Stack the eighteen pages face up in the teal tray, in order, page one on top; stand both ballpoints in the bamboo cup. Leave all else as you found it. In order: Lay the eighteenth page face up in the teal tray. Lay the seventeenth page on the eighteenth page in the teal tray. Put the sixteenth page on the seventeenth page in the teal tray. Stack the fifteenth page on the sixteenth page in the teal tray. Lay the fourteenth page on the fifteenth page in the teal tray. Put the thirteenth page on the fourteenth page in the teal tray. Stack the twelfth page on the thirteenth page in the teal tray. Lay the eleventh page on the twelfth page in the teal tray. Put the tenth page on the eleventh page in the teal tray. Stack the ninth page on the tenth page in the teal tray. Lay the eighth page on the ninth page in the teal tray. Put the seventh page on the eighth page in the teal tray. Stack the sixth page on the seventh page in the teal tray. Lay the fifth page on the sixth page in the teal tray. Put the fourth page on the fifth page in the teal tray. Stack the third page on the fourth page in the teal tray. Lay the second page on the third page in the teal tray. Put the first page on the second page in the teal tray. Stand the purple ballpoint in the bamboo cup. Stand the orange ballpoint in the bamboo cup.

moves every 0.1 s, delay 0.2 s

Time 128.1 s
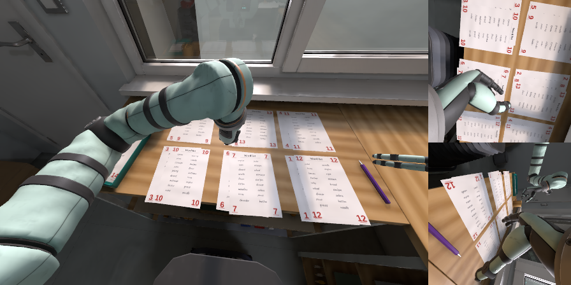C553 R611583291506582557401500511081t513480599i518598600m503599600e629567197 L515577316555553564535415541010t512477604i513444605m506463563e435564300 E506536

hold
hold
hold
hold
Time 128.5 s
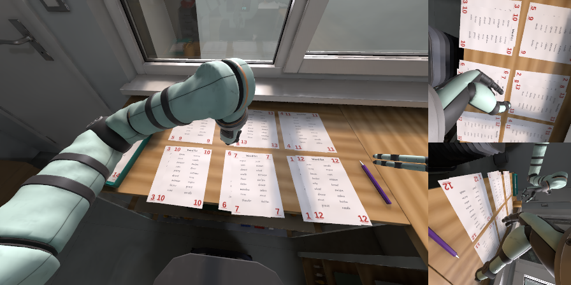C553 R613582291506582557401500511081t513480599i518598600m503599600e631568197 L516577316555553564534415541010t512477604i513444605m506463563e438564300 E506536

hold
R480500511495500501500t498498498i500502498m500502498 L508506498498493501500t500504500i500496500
R463504524489500502500t497498498 L519513498496486502500
R458505528487500503500t498498498 L523516499496485502500t500504500
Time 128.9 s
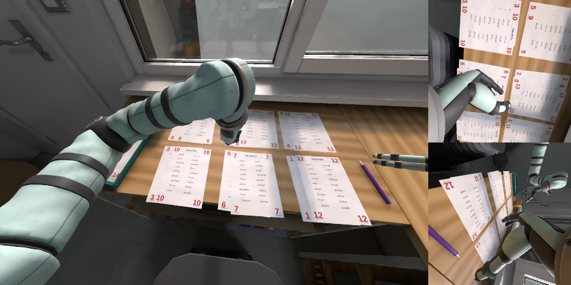C553 R612583291506582556401500511081t513480599i518598599m503599600e631568197 L516577316554554565534416542011t512477604i513444605m506463563e438564300 E506536

R458505527487501503500t501499499 L523516499496485502500
R458504526487501503500e498481551 L522515498496484501500
R459503526488501503500e493503555 L521514497496484501500
R458504527488501503500t501500500 L521515498496485502500
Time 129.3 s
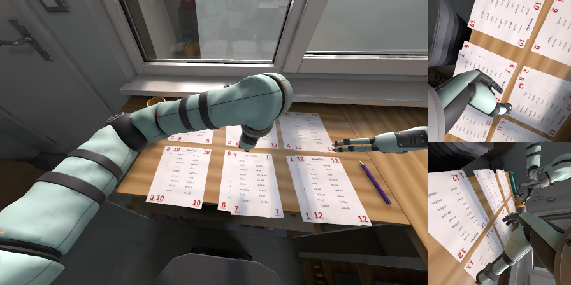C553 R593586303503592538401498512081t511478597i518600598m503601598e633554213 L526585316535560572525420554016t512481604i513440605m506463563e449562300 E506536

R456504528487500503500 L521516500496486502500
R455504528488500503500 L518519503497488501500
R455504528488500503500 L513521505498491500500e520515489
R456505527487500503500 L507521508499495500500e513519490
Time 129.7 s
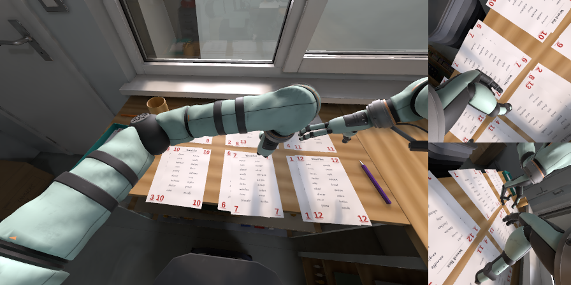C553 R575589315499598519401497513081t513478597i518600598m503601598e629558238 L535593316516565574514424564017t512481604i513440605m506463563e462561297 E506536

R456505527488501503500 L503520510
R457506527488501502500 L501515507500500499500
R459507526489501502500 L500507503
R465512521491501502500 L499502501
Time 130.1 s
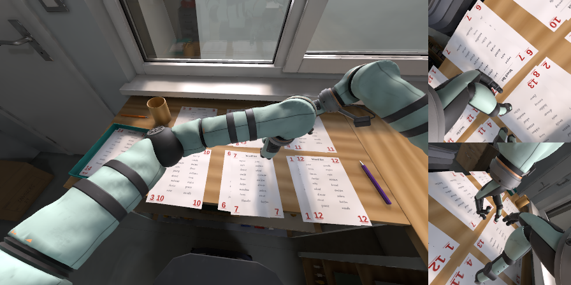C553 R557592327495600499401495515081t513478597i518600598m503601598e616563260 L539603320511567574510426566017t512481604i513440605m506463563e469567293 E506536

R472518515493500502500
R481523508
R488524503
R494517500
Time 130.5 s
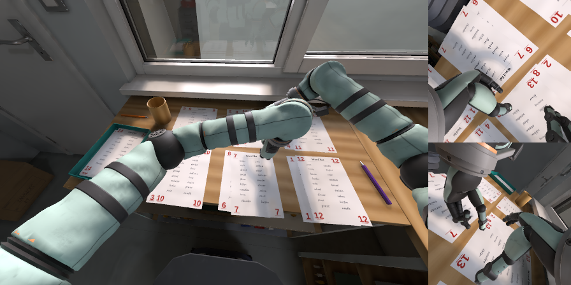C553 R543599335492599486401494515081t513478597i518600598m503601598e601565273 L539605321511567574510426566017t512481604i513440605m506463563e469569293 E506536

R496509499500501500500
R498503499
hold
R499498499
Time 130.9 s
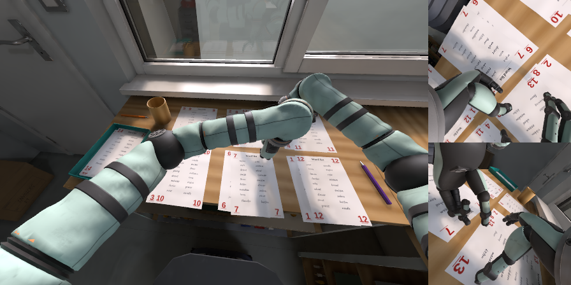C553 R541607336492599485402494516081t513478597i518600598m503601598e597570274 L539605321511567574510425566017t512481604i513440605m506463563e469569293 E506536

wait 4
R500498499
hold
hold
hold
R499507499
R500515499500499500500
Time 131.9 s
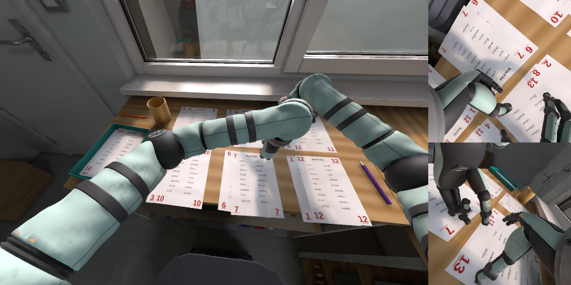C553 R541607336492599486402494516081t513478597i518600598m503601598e597570274 L539605321511567574510426566017t512481604i513440605m506463563e469569293 E506536

R500514499 L499498499
R500508499
R502502499
R504499498
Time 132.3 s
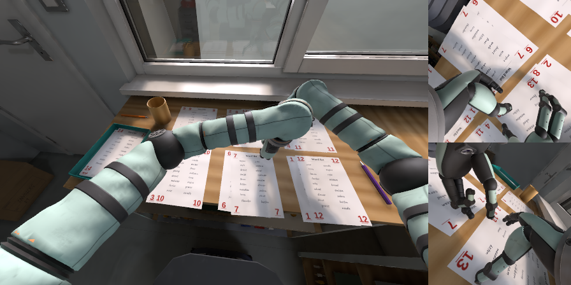C553 R541612336492599485401494515081t513478597i518600598m503601598e596573274 L539605321511567574510426566017t512481604i513440605m506463563e469569293 E506536

R505498498
R505498498
R503500498500500498500
R500500498499500497500
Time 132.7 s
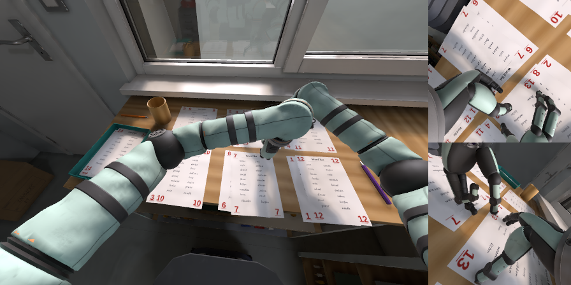C553 R543613336492599486401494516081t513478597i518600598m503601598e597573273 L539605321511567574510425566017t512481604i513440605m506463563e469569293 E506536

R499500499499500497500
R498501499500499497500t500502501i500499501m500499501
Rt500503502i499498501
R498500499t500506503i499496502m500498501
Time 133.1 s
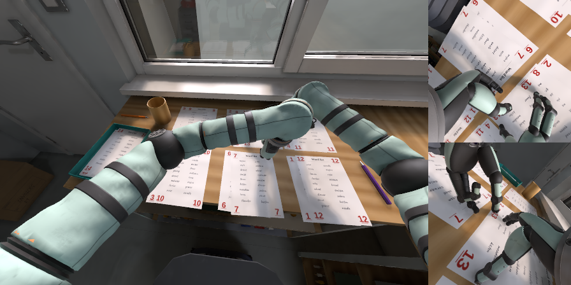C553 R544613335495599485401497516081t513478597i518600598m504601598e597572274 L539605321511567574510426566017t512481604i513440605m506463563e469569293 E506536

R497500499t500509504i499494502m500496501
R496500499i500495502
R496499499t500508503
hold
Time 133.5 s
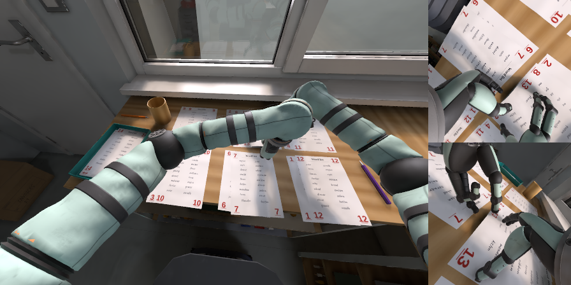C553 R544613336496599485401498515081t513481598i517596599m504600598e596572274 L539605321511567574510426566017t512481604i513440605m506463563e469569293 E506536

Rm500499501
Rt500505502i500499501
Ri500498501m500498502
Rt499506502i500497501
